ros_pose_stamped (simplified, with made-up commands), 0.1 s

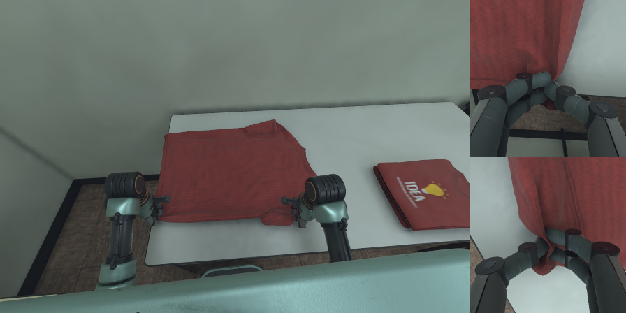R 314 -250 55, 5 0 -100, 98 -20 5, 0, tips 0 -6 143, 12 6 144, -12 7 144. L 369 252 41, 0 0 -100, -100 0 0, 0, tips 0 4 142, 12 -5 144, -12 -7 145. Base. Head -6 54. Camera 124 -7 710, 58 -6 -81, -10 -100 0
right_pose: {position: {x: 0.3142, y: -0.2496, z: 0.0547}, orientation: {x: 0.776, y: 0.630, z: 0.018, w: 0.018}}
right_gripper: {position: 0.0000}
right_thumb: {thumb_x: 0.0000, thumb_y: -0.0064, thumb_z: 0.1426}
right_index: {index_x: 0.0115, index_y: 0.0063, index_z: 0.1435}
right_middle: {middle_x: -0.0115, middle_y: 0.0068, middle_z: 0.1440}
left_pose: {position: {x: 0.3692, y: 0.2523, z: 0.0414}, orientation: {x: 0.708, y: -0.706, z: -0.001, w: 0.001}}
left_gripper: {position: 0.0000}
left_thumb: {thumb_x: 0.0000, thumb_y: 0.0043, thumb_z: 0.1423}
left_index: {index_x: 0.0115, index_y: -0.0048, index_z: 0.1435}
left_middle: {middle_x: -0.0115, middle_y: -0.0074, middle_z: 0.1446}
base: {forward: 0.0000, left: 0.0000, turn_left: 0.000}
head: {pan: -0.099, tilt: 0.950}

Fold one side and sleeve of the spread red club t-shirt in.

right_pose: {position: {x: 0.3150, y: -0.2506, z: 0.0539}, orientation: {x: 0.776, y: 0.630, z: 0.018, w: 0.018}}
right_thumb: {thumb_x: 0.0000, thumb_y: 0.0163, thumb_z: 0.1284}
right_index: {index_x: 0.0115, index_y: -0.0093, index_z: 0.1357}
right_middle: {middle_x: -0.0115, middle_y: -0.0113, middle_z: 0.1348}
left_pose: {position: {x: 0.3692, y: 0.2524, z: 0.0412}, orientation: {x: 0.708, y: -0.706, z: -0.001, w: 0.001}}
left_thumb: {thumb_x: 0.0000, thumb_y: -0.0177, thumb_z: 0.1284}
left_index: {index_x: 0.0115, index_y: 0.0117, index_z: 0.1346}
left_middle: {middle_x: -0.0115, middle_y: 0.0107, middle_z: 0.1353}
base: {forward: 0.0000, left: -0.0001, turn_left: 0.000}
